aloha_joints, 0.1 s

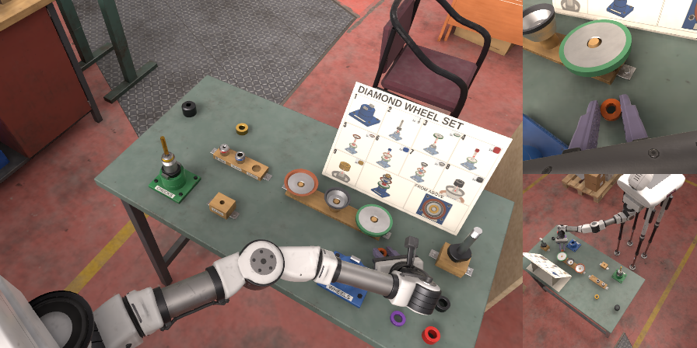R joints 13 88 109 45 126 93 -113, 917 -251 18, 50 59 -63, 77 -64 1, 26. Torso joints 667. Base. Camera 331 -361 1007, 44 42 -79, 69 -72 0
[0.220, 1.538, 1.908, 0.790, 2.196, 1.619, -1.969, 0.24, 0.667, 0.000, 0.000, 0.000]

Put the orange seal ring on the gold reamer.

[0.206, 1.559, 1.901, 0.818, 2.190, 1.636, -1.967, 0.14, 0.668, 0.000, 0.000, 0.000]
